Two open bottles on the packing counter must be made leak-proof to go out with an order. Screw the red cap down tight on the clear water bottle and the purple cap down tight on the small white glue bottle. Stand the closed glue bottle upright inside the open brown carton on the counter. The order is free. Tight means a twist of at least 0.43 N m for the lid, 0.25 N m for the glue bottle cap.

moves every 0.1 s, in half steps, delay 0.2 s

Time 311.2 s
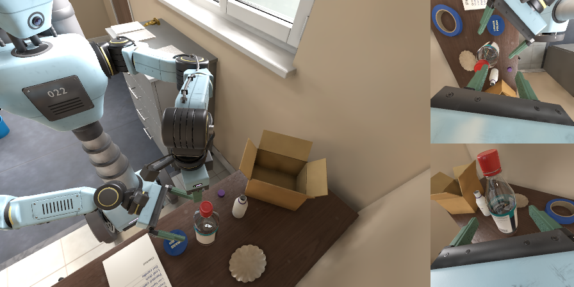C550 R486645301591539489488500401110e364613292 L491615311501600500460500592059e486578381

L481574562500408500500
L500578557500408500500
L526578549499406502500
L545576540499406502500
L562568528502408501500
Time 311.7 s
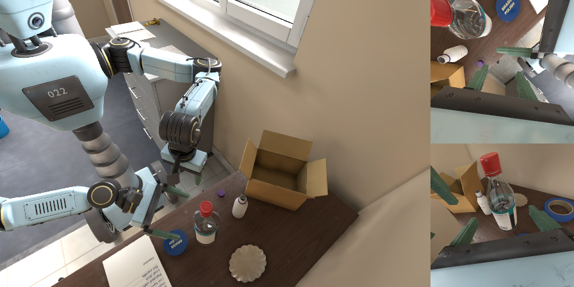C550 R484644302591539489488500401110e362613290 L487636329500600500402500519059e497591402

L570564519502408501500e504520524
L574564516500408500500
R500500500 L572564515498410499500
L568568515501410498500
L557570510501416498500
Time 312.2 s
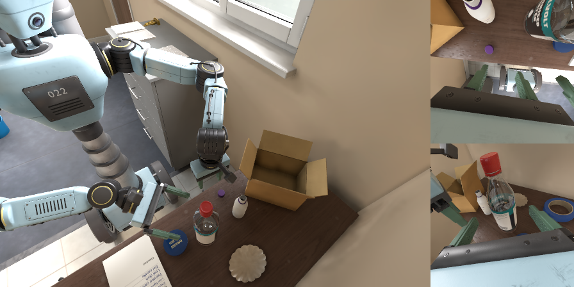C550 R484644302591539489488500401110e362613290 L504653334499600500417499444059e498596408

L532566506499436497500
L513552501498460499500
L503526499500482500500
hold
hold
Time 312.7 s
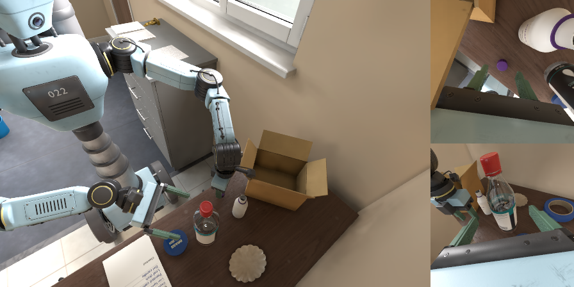C550 R484644302591539489488500401110e362613290 L514670336499600500463500407059e497605408

hold
hold
L497522501498500499484
L497546501e496512498
L497550501500500500500
L498536499
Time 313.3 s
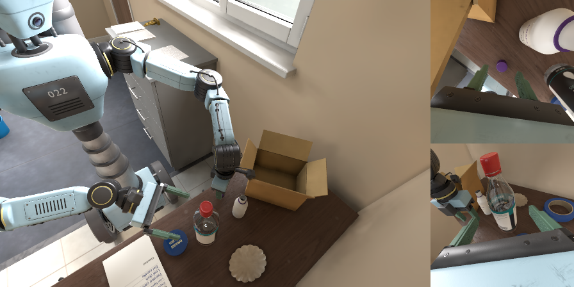C550 R484644302591539489488500401110e362613290 L514671336500600500463500407052e497606408

L499520502
hold
L500500500
L498500499500500500460
L500500500500500500460
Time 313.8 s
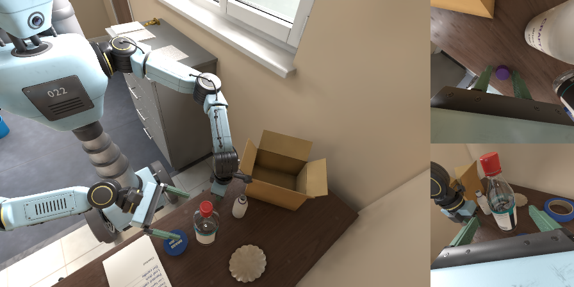C550 R484644302591539489488500401110e362613290 L514679337500600500464500407043e496608407

L500500500500500500463
hold
hold
hold
L496468498500474500500
